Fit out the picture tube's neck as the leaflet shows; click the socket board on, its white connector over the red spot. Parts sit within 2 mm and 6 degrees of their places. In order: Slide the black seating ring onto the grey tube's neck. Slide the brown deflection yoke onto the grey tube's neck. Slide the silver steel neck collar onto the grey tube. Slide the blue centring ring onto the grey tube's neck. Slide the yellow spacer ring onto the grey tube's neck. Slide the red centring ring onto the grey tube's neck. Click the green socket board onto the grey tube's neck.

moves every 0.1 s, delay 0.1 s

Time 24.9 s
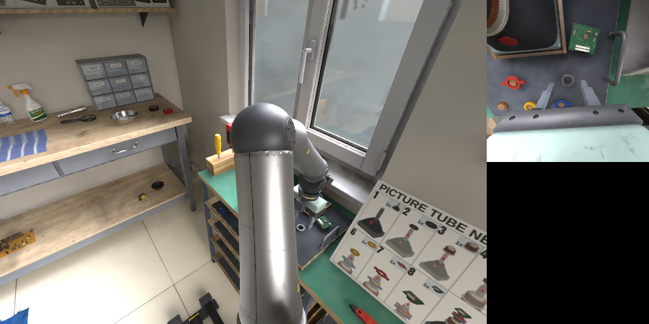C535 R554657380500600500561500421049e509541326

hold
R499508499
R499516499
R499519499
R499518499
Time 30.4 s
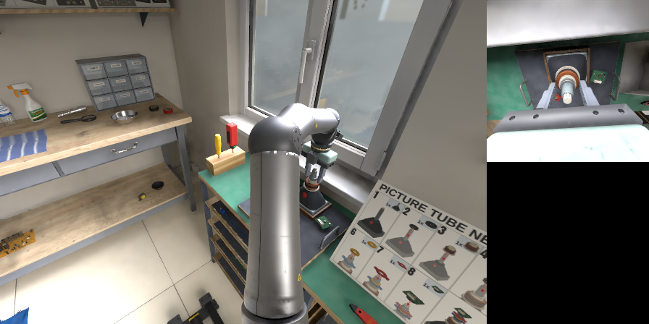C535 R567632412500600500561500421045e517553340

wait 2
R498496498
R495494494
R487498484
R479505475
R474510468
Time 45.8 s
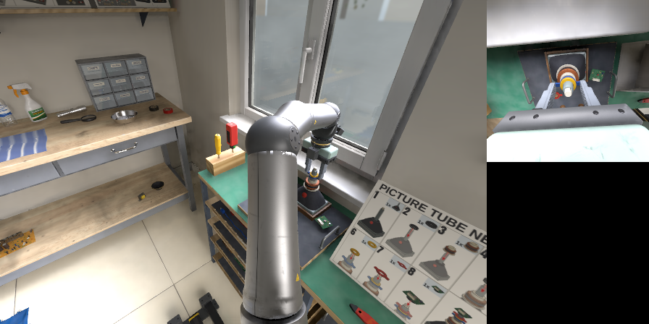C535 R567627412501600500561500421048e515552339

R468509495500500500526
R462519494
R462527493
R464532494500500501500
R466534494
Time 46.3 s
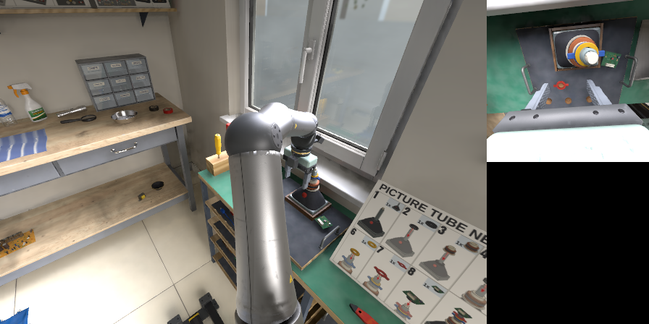C535 R549636409501600500561500421074e506549335

R471536495
R475535496e485509506
R485527497
R492519499
R498510500
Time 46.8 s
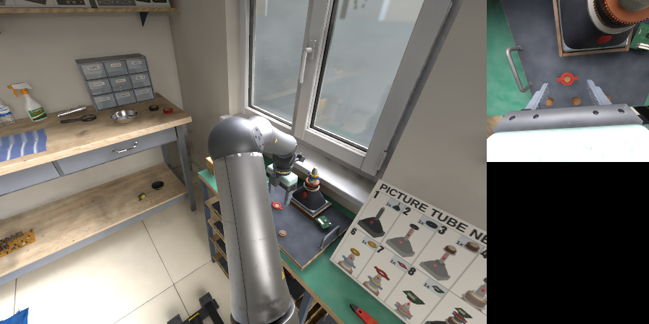C535 R536654407500600500561500421074e498552337

hold
R499501499
hold
R500500500
hold
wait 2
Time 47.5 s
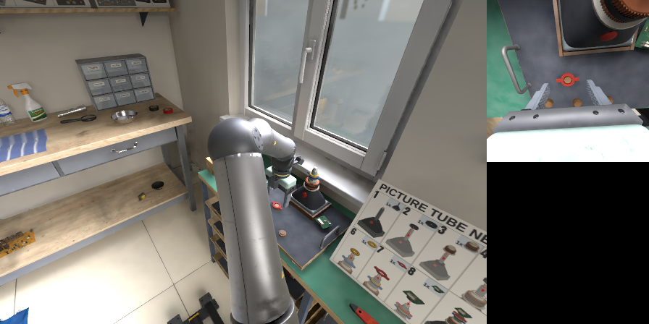C535 R536655407500600500561500421074e498552337

R500508500
R500516500
R501520501
R501518500
R500512500
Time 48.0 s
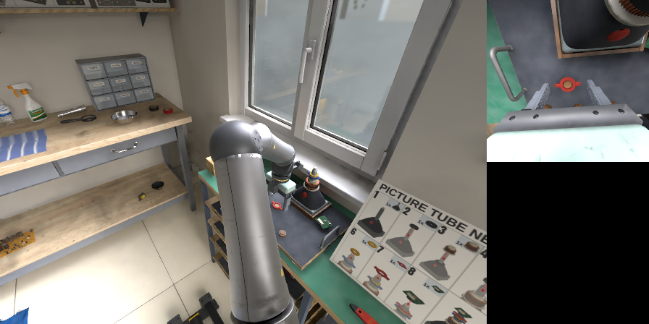C535 R536662407500600500561500421074e499554339

hold
hold
R500500500500500500466
hold
hold
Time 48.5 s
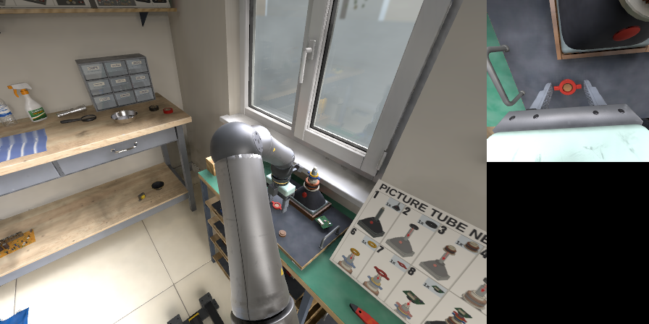C535 R536664407500600500561500421053e499556341

hold
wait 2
R500491500
R501480500
R503467501
R507457502
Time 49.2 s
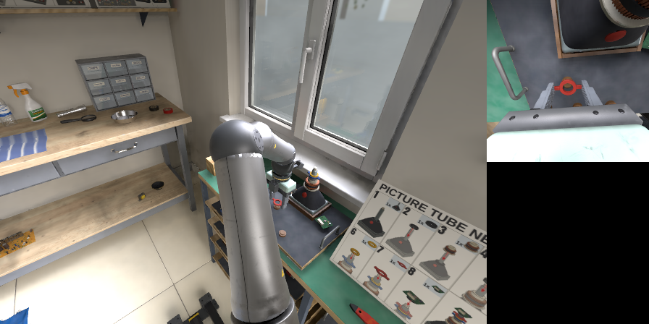C535 R536658407500600500561500421053e499554339

R513452502
R518452503
R523453504
R526454504
R529456505
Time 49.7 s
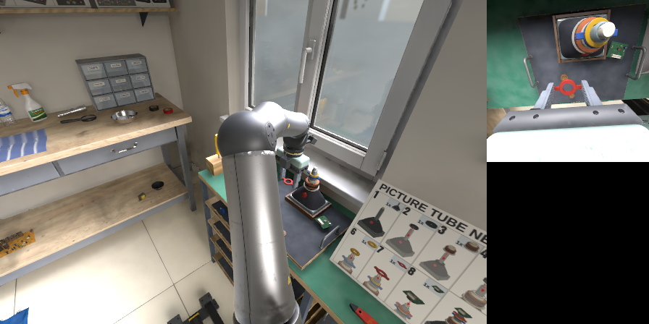C535 R546632408500600500561500421053e503547332

R532459506
R535464506
R535471506
R529483505
R521495504
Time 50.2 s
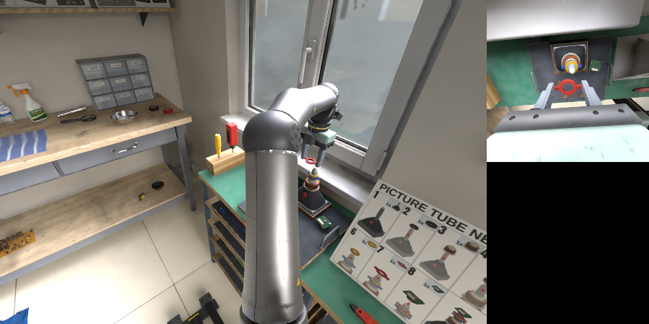C535 R563612411500600500561500421053e514548334

R511500502
R504500501
hold
hold
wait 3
R501509500e496502503
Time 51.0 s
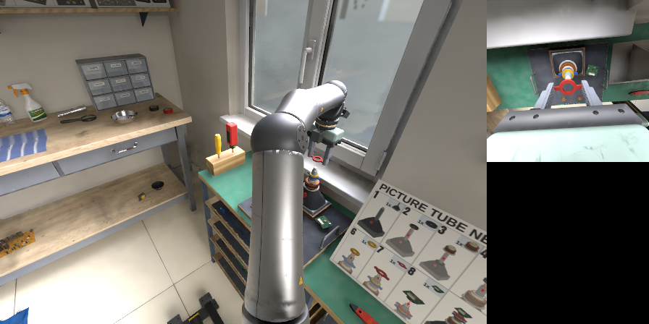C535 R568612412500600500561500421053e518550336

R501517500501501500500
R500520501
R500518500501500500500
R500518500
R500517500
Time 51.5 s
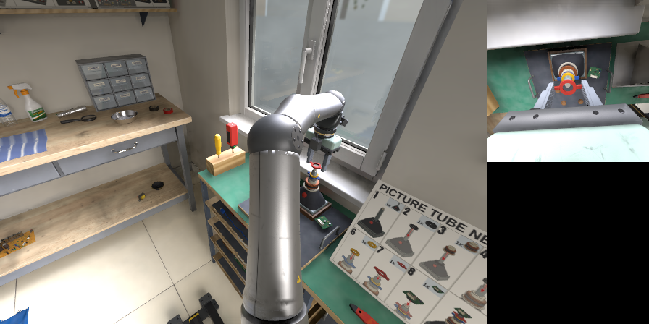C535 R568621412500600501560501420053e516551338

R500516500
R500514500
R500509500
hold
R500501500
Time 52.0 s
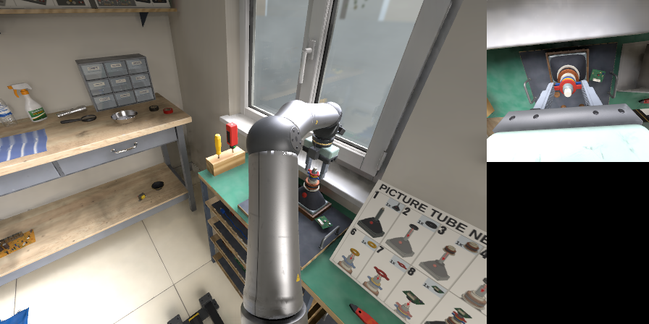C535 R568628412500600502560501420053e516552339

hold
hold
R500500500500500500517
hold
hold
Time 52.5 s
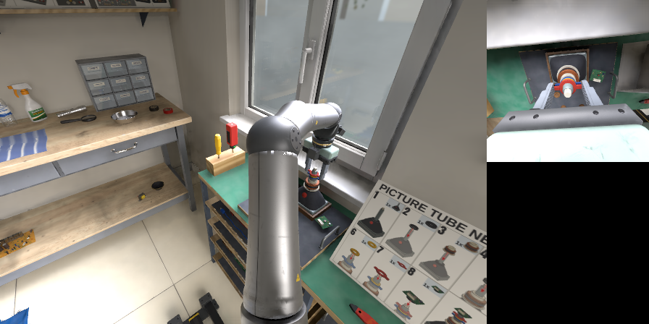C535 R568628412500600502560501420068e516552339

hold
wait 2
R497494496500498500500
R493489491499495500500
R491491482497486501500
R492499475495476501500
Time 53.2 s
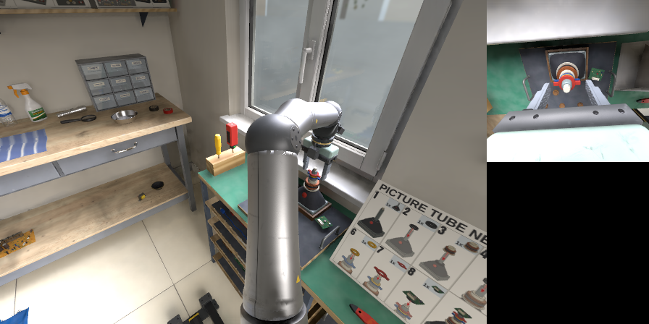C535 R566625410500600501563501423070e515550337

R498507472495472501500
R504513473495471501494
R510518475495471501500
R511520477494471501500
R512522480494471501500
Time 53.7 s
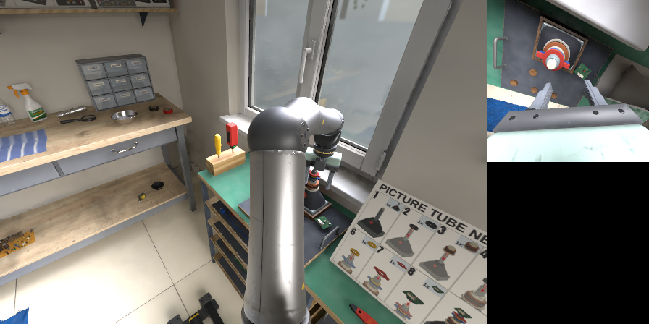C535 R567631395500600491595497469064e518544330

R512524482495472501500
R513524484495472501500
R513525486495472501500
R512529487495475501500e505507508
R511530488496479501500
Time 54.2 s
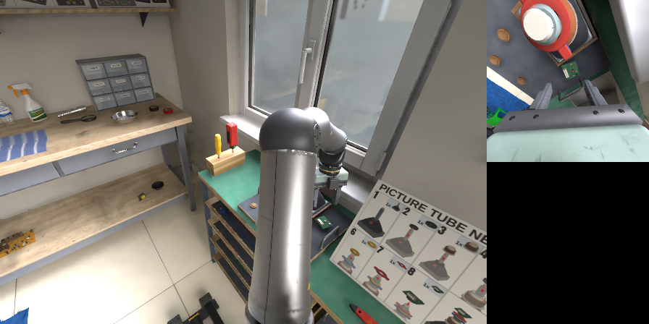C535 R574645386505598482597499522064e522547333

R507527492498488500500
R505521496
R501512499500499500500
R500505500
hold
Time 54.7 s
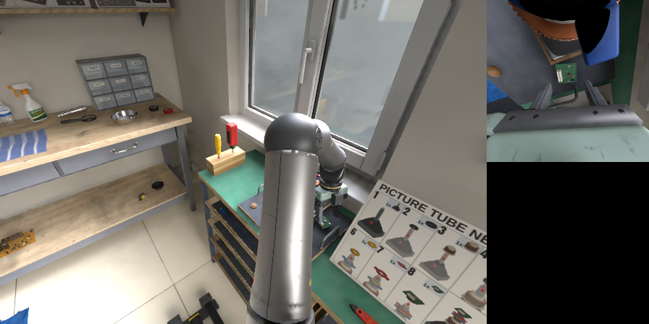C535 R577656383508598481593500537064e524549336

hold
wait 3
R500508499
R500517499500501500500
R500520500
R500518500
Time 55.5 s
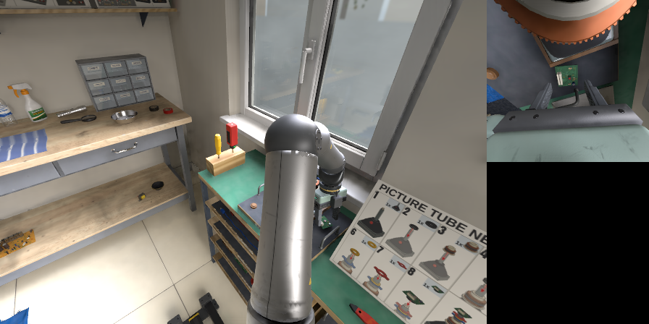C535 R577660383507598481593500537064e524551337

R500511500
R500505500
hold
hold
R500499500500500500466
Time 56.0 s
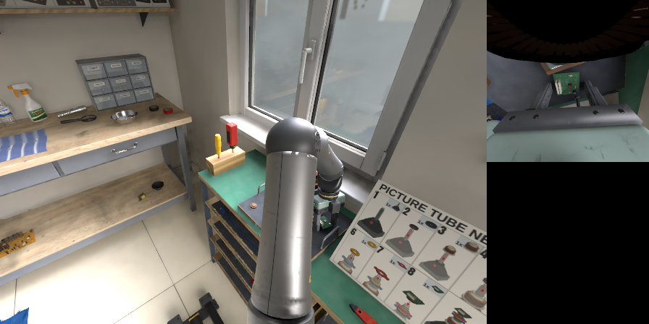C535 R577665383507598481593500536064e525553340

hold
R500500500
hold
hold
hold
R501491498
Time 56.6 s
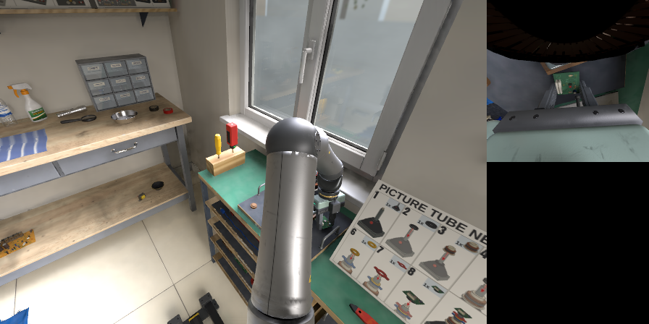C535 R577665383507598481593500536043e525553339

R502480497
R502467500
R500456505500499500500
R498450509500497500500
R496449514500494500500
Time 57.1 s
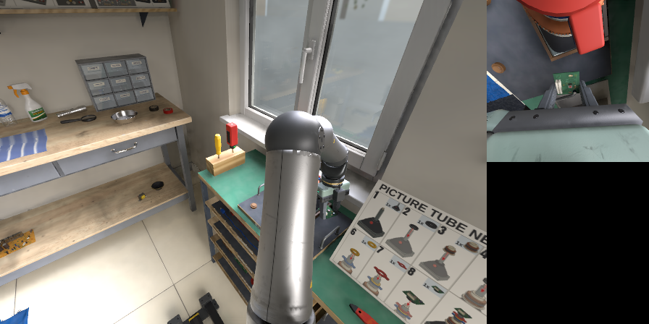C535 R577645384508598481592500538043e523546332

R495451519499491500500
R493453522499490500500
R492454525500490500500
R492456529500490500500
R491462532500491500500
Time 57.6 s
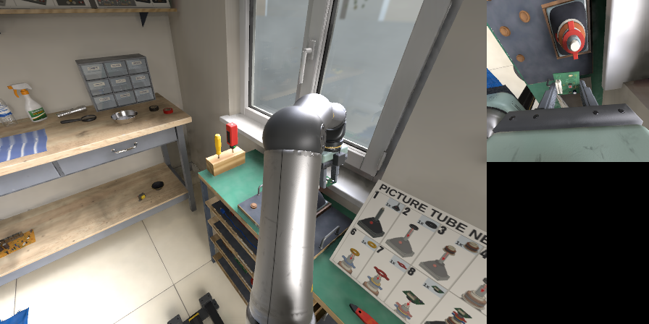C535 R573619397511598482584500554043e523544330

R490469533500492500500
R492482528
R495494520
R497500511
R498500504
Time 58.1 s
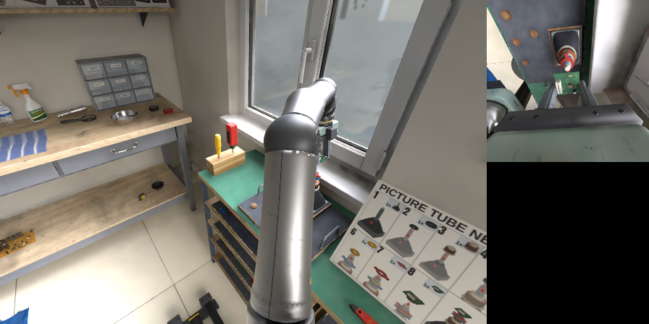C535 R570610409513598483580500560043e524550336

hold
hold
hold
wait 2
R500509501500500501500
R500518501500500502500e498504504
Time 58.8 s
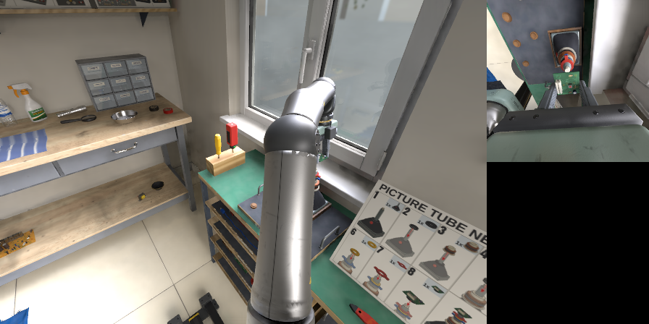C535 R569611410512598483580500560043e524551338

R500521500
R500519500
R500516500
R500512500
R500510500
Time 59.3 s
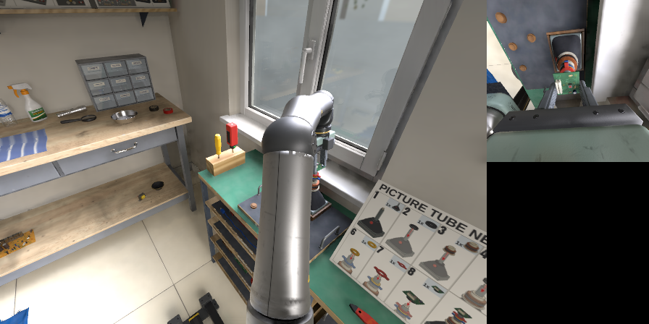C535 R569621410511598483580501560043e523552339

R500508500
R500509500
R500511500
R500511500
hold
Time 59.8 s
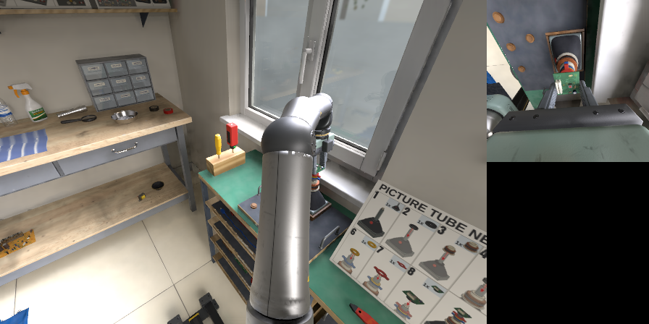C535 R569622410512598484580501560043e523553340

hold
R500505500
R500500500
R500499500
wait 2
R500499500500500501517
hold
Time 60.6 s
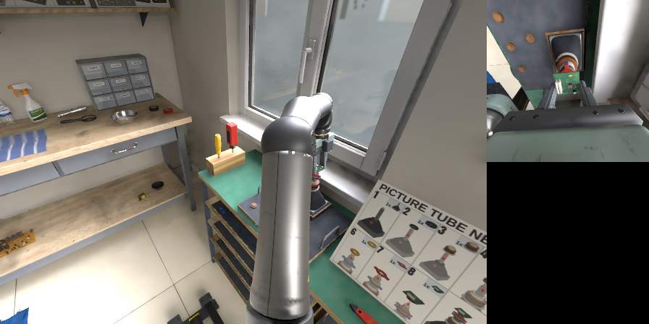C535 R569622410512598483580501560055e523552339

R500499500
hold
hold
hold
R500494500
R500487500
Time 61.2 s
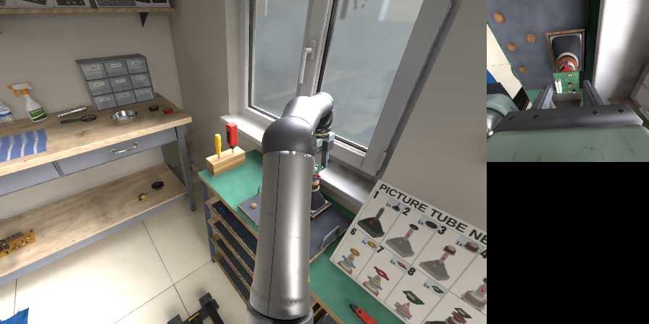C535 R569621410511598483580501560060e523552339

R499477499
R498470498
R494468495
R491472493
R489480493
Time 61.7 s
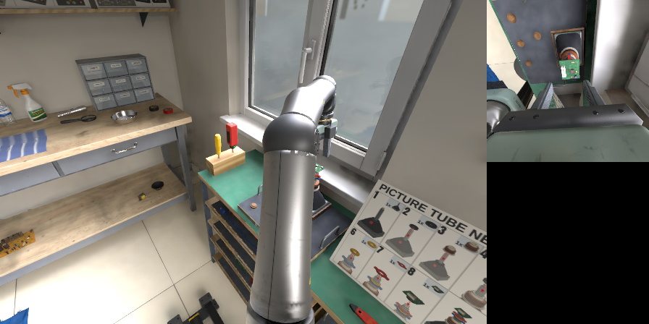C535 R567607408511598484580501560060e523550336

R491489493
R495496496
hold
hold
hold
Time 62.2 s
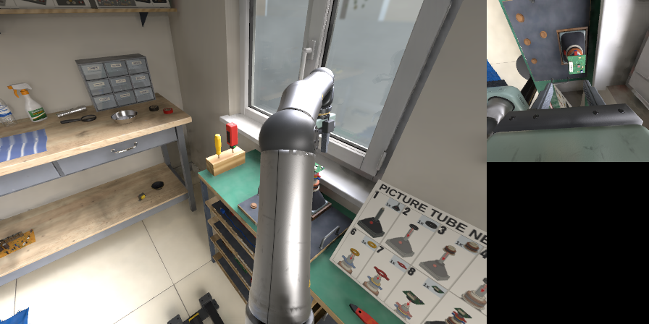C535 R564603406511598483580501560060e521547333

hold
hold
hold
hold
hold
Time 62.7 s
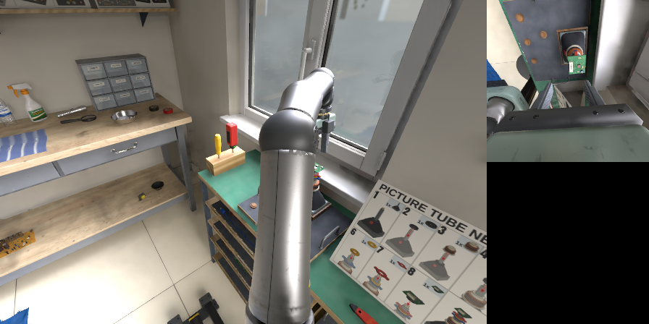C535 R564603406511598483580501560060e521547333

done
